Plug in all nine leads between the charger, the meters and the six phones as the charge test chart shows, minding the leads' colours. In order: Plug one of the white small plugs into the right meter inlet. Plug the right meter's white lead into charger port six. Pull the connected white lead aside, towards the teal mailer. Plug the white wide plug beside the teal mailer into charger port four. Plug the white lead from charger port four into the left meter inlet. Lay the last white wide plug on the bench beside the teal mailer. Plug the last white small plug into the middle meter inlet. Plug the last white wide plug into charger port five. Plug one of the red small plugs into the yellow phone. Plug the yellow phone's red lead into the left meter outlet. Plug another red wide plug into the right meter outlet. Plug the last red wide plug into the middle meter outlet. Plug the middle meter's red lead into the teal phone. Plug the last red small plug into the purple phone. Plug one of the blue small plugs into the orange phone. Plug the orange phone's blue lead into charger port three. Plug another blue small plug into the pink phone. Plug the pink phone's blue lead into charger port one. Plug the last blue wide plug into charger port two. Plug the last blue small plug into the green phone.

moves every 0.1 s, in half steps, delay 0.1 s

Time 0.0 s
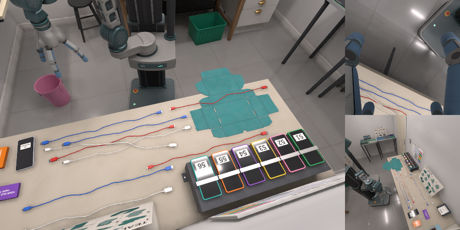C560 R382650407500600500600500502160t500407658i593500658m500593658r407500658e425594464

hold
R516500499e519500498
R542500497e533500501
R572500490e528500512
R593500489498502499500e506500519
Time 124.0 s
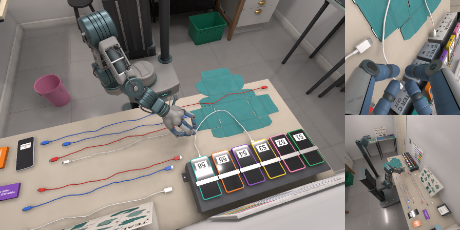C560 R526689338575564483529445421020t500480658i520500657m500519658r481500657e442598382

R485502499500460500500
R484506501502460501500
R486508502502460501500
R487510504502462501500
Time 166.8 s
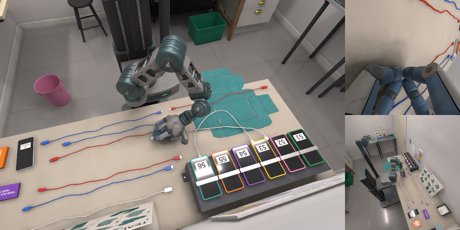C560 R487707338426564480438446557003t500490658i513500658m500512658r488500658e503612373

Ri494500499m500494499r506500499
Rt500504498i496500498m500495498r505500498
Rt500515491i480500488m500479487r521500487
Rt500525484i465500475m500464474r535500474
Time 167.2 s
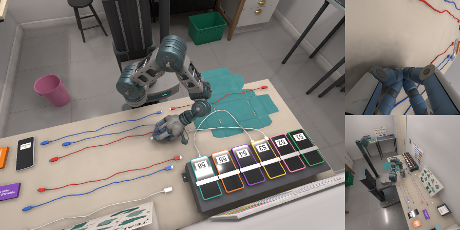C560 R487707338426564480438446557001t500491659i512500659m500511660r490500659e503612373

Rt500531477i457500464m500456462r543500462
Rt500527482i464500472m500463471r538500470
Rt500521487i471500481m500471480r531500479
Rt500516491i478500487m500478486r524500485
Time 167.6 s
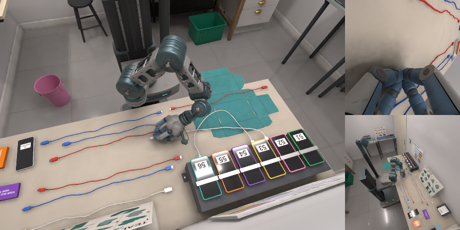C560 R487707338426564480438446557000t500492658i510500658m500508658r490500659e503612373

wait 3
Rt500518490i477500485m500476485r525500484
Ri476500484m500475484r526500483
Rt500519489i475500484m500475483r527500482
Ri474500483m500474482
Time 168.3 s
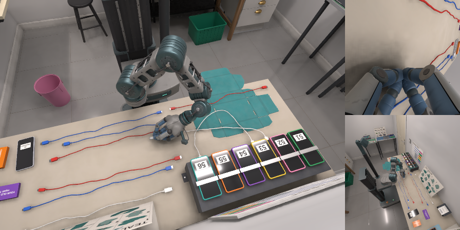C560 R487707338426564480438446557000t500492658i511500658m500509658r490500659e503612373

Rt500519488r528500481
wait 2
Rt500517490i477500485m500477484r525500484
Rt500506495i489500492m500490492r512500491
Rt500493498i504500498m500505498r496500497
Rt500488499i509500499m500510499r491500498
Rt500490500m500509500
hold
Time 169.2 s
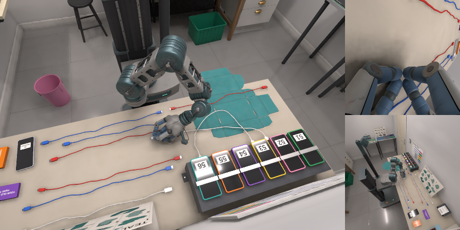C560 R487707338426564480438446557015t500483657i517500657m500517657r483500657e503612373

Ri502500501r497500501
hold
Rt500497501r498500501
R500502500
Rr497500501
R500500500
R500496500t500497502
R500492500t500497502r497500502
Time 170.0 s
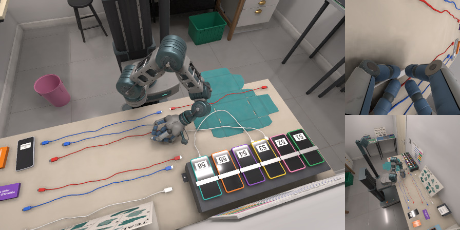C560 R487706338426564480438446557019t500481657i519500658m500519657r481500657e503611373

R501484503r499500501
R504476506t500500499r501500500
R508470511t500502499
R511466514
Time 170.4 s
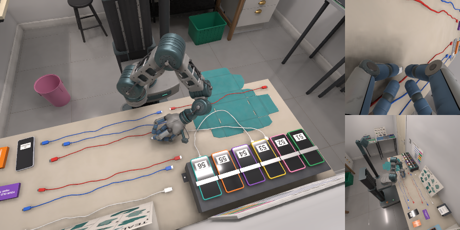C560 R488703339426564480438446557021t500479658i519500658m500519657r480500658e501609375

R509472513
hold
R499498502
hold
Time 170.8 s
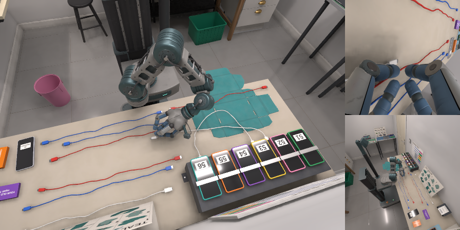C560 R489698341426564480438446557020t500481658i519500658m500519657r480500658e501607376

hold
R502482510500498500500
R505468521500496500500
R508472529500494500500
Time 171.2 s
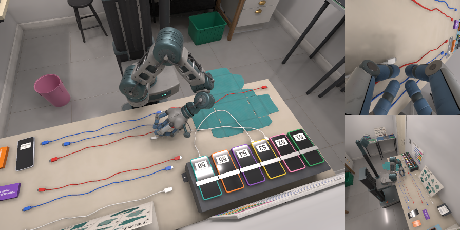C560 R490695343426564479437446556020t500481658i519500658m500519657r480500658e499605378

R506486528500494500500
R504496518
hold
hold
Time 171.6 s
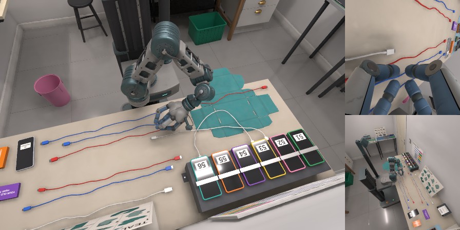C560 R491693347427564477435446554020t500481658i519500658m500519657r480500658e498604381

R500500500
hold
R497508492500504500500t500503499i496500498m500496499r505500498
R495522479500510500500t500509496i486500494m500487494r514500494
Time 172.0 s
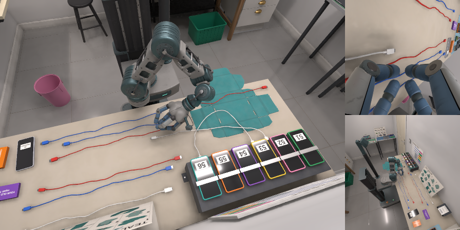C560 R490694346427564478436446555019t500481658i519500658m500519657r481500658e498605380

R491534469500514500500t500504498i494500497m500495497r506500497
R490542461500516500500t500509496i487500493m500487493r513500493
R489540465500514500500t500499500i500500501m500500501r500500501
R489536477501510498500t500505498i492500496m500491496r509500496
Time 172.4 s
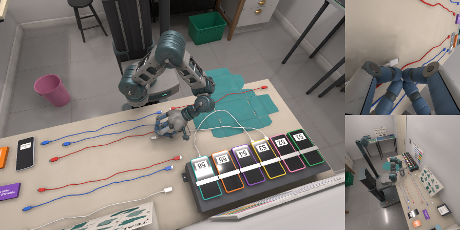C560 R488701339424564486443445561005t500488655i511500654m500512654r489500654e503610373

R492528489t500499500i499500500m500499500r501500500
R496520496t500498501i502500501m500501501r499500501
R498512499t500496503i506500503m500505503r494500503
R500508500498500499500
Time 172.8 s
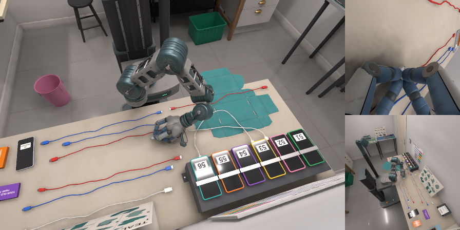C560 R487706338424564488444446562009t500485656i513500656m500513656r488500656e504612371

hold
hold
hold
Rt500505500i496500500m500495500r505500500
hold
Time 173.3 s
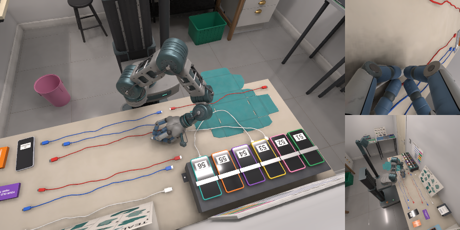C560 R487707338425564487444446563012t500485658i516500657m500516658r485500657e504613371

Rt500506500i496500500m500495500r505500500
Rt500506500i496500500m500495500r505500500
Rt500506500i495500500m500494500r506500500
Ri495500500m500494499r506500499
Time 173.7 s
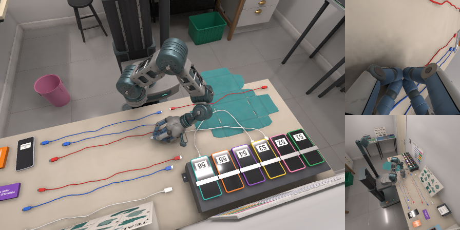C560 R487707338425564487444446563002t500490659i513500658m500512659r489500659e504612371

Ri493500499m500494499
Rt500509495i489500494m500488494r512500494
Rt500518489i475500484m500474484r525500484
Rt500519489m500474483r526500484
Rt500517490i477500486m500476485r524500485
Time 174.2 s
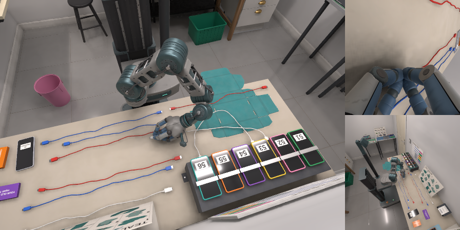C560 R487707338425564487444446563000t500492659i511500658m500510659r490500659e504612371

hold
Ri477500485m500475484r525500484
Rt500518489i476500484
Rt500519489i475500484m500474483r527500483
Ri474500483m500473482r528500482
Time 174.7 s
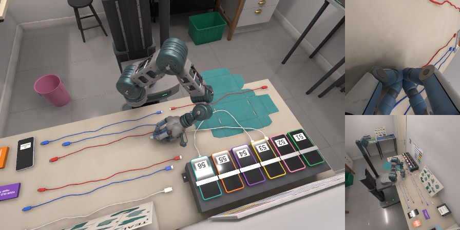C560 R487707338425564487444446563000t500492659i510500658m500509659r490500659e504612371

Rt500520488
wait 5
Rt500517490i477500485m500476484r525500484
Rt500507494i488500492m500488491r513500491
Rt500496498i501500498m500502497r499500497
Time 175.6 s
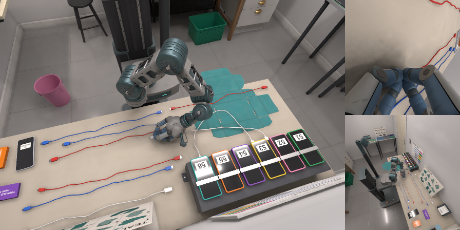C560 R487707338425564487444446563000t500492658i511500658m500509659r490500659e504612371

Rt500492499i506500499m500507499r494500499
hold
hold
Rr498500500
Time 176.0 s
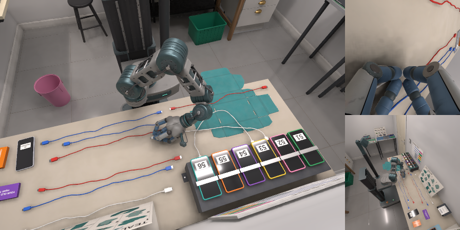C560 R487707338425564487444446563013t500484657i516500657m500516657r485500658e504612371

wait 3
R496500500
R490500497
R490500497
hold
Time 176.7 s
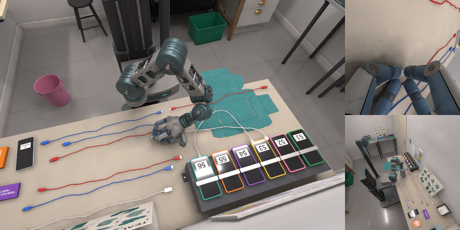C560 R486707338425564487444446563014t500484657i517500657m500516658r484500657e503612371

hold
Rt500505500i496500500m500495500r505500500
hold
Rt500505500i496500500m500495500r505500500
